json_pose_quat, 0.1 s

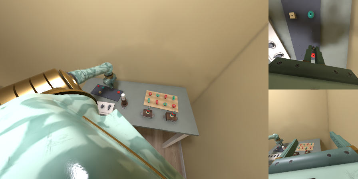R 355 -279 444, 75 66 -7, 66 -75 1, 110. L 315 592 72, -1 1 -100, 98 17 -1, 12. Base. Head 45 50. Camera 73 55 685, 45 46 -77, 71 -70 0
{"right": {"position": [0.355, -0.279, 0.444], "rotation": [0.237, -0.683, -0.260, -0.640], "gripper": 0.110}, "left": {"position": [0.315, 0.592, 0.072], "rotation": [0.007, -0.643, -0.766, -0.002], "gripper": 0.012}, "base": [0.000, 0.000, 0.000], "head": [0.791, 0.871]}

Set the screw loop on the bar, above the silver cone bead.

{"left": {"position": [0.340, 0.544, 0.086], "rotation": [0.003, -0.636, -0.772, -0.001], "gripper": 0.000}, "head": [0.788, 0.871]}
